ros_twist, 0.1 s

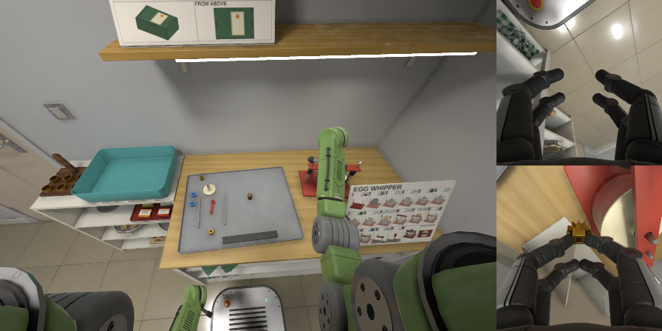R 515 -397 1050, -4 -31 -95, 85 -51 13, 12, tips 19 -14 147, 18 14 147, -18 7 144, -18 -7 144. L 130 255 606, -9 24 -97, -83 51 21, 40, tips 18 28 147, 18 -28 147, -18 -28 147, -18 28 147. Base. Camera 108 -6 1679, 64 -4 -77, -7 -100 0

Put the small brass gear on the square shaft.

right_twist: {linear: {x: 0.174, y: -0.154, z: 0.076}, angular: {x: -0.14, y: 0.31, z: 0.82}}
right_gripper: {position: 0.000}
right_thumb: {thumb_x: 0.000, thumb_y: 0.000, thumb_z: 0.000}
right_index: {index_x: 0.000, index_y: 0.000, index_z: 0.000}
right_middle: {middle_x: 0.000, middle_y: 0.000, middle_z: 0.000}
right_ring: {ring_x: 0.000, ring_y: 0.000, ring_z: 0.000}
left_twist: {linear: {x: 0.000, y: 0.000, z: 0.000}, angular: {x: 0.00, y: 0.00, z: 0.00}}
left_gripper: {position: 0.040}
left_thumb: {thumb_x: 0.000, thumb_y: 0.000, thumb_z: 0.000}
left_index: {index_x: 0.000, index_y: 0.000, index_z: 0.000}
left_middle: {middle_x: 0.000, middle_y: 0.000, middle_z: 0.000}
left_ring: {ring_x: 0.000, ring_y: 0.000, ring_z: 0.000}
cmd_vel: {linear: {x: 0.000, y: 0.000}, angular: {z: 0.00}}
